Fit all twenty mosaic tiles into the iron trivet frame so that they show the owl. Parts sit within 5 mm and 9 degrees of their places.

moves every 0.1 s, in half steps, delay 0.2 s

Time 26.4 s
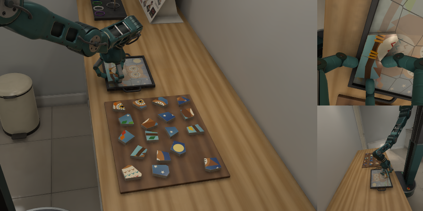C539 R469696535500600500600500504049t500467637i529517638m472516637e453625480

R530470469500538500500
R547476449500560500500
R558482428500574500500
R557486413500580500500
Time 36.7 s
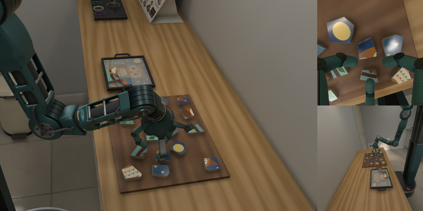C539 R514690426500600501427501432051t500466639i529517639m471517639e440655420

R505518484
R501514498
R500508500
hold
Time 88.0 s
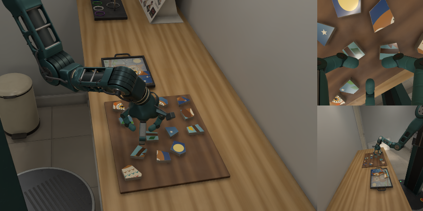C539 R501689444499600500415499448048t500468636i528516637m472516637e434647471

R499516490
R500512500498500499500
R501506503
hold
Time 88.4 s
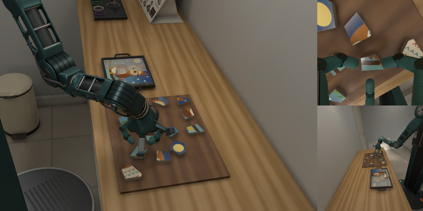C539 R502692435499600500414500449048t500468636i528516637m472516637e435644466

R500502500
hold
R500500500
R500504500
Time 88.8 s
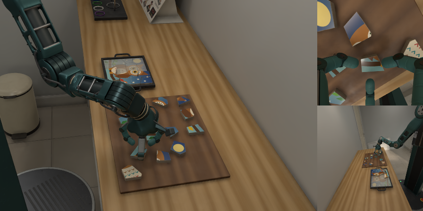C539 R502693435500600500414500449048t500468636i528516637m472516637e435644466

R500514500
R500522500500498500500t500500501i499499500m501499500
R500522500t500503500i495497498m505497498
R502516501t500504500i496498500m504498500
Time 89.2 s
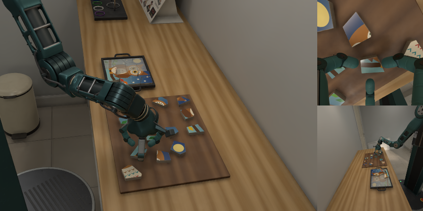C539 R502695435500600500414500449048t500468636i528516637m472516637e435644467

R502510501t500504500i496498500m504498500
Rt500504500i496498501m504498501
Rt500501500i499499500m499500500
Rt500503499i496498498m504498498
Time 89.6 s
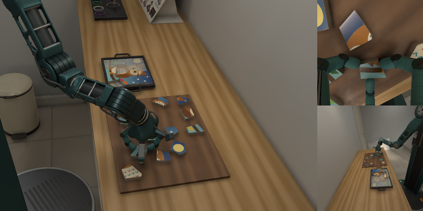C539 R502698435500600500414500448040t500471636i524514636m476514636e435644467

Rt500503498
Rt500504498i496497497m505497498
R499496502
R499486502
R497472505
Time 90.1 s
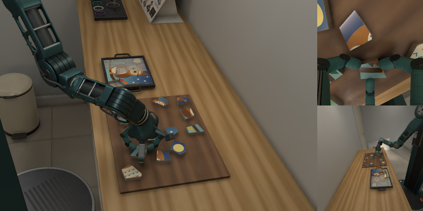C539 R502698435500600500414500448038t500472636i523513636m476514636e435644467

R494460517t500504498i495497497m506497497
R487460544i494497497m506496497
R478472578500496500500t500505498i493496497m507496496
R468484607500494500500t500506497i493496496m508495495
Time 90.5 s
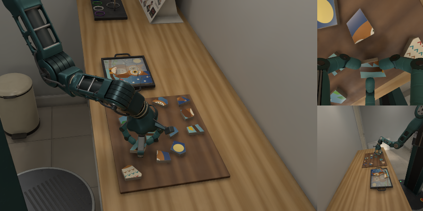C539 R500691439500600499414500448038t500472636i523513636m476514636e433646469

R463490623502492501500i492496496m509495495
R464492625502490501500t500507497i491495495
R464492625502488501500m510494495
R462494624502484501500t500508496i490494494m511494494
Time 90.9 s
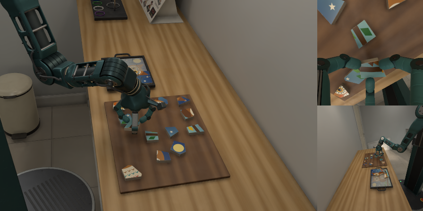C539 R494688460500600500417500444038t500472636i523513636m476514636e426652479

R462494624502482501500
R464496625500480500500i489494494m512493493
R465498624500478500500
R465500624502474501500
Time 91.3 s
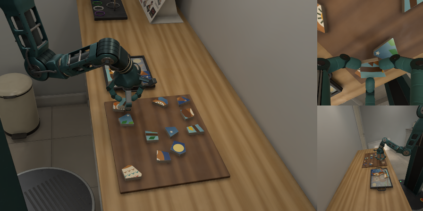C539 R484687490500600499425499433038t500473637i523513636m476514636e413656492

R464500625503472499500
R465502624503472499500
R464504625502472501500
R465504624502472501500
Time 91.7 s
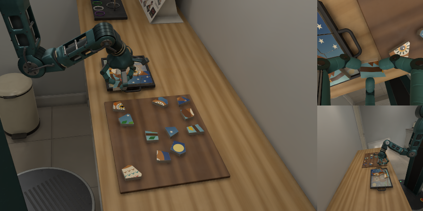C539 R476687516500600499440499420038t500473637i523513636m476514636e406657496

R465506624502474501500
R467508620502476501500
R470508611503478499500
R474508592503482499500
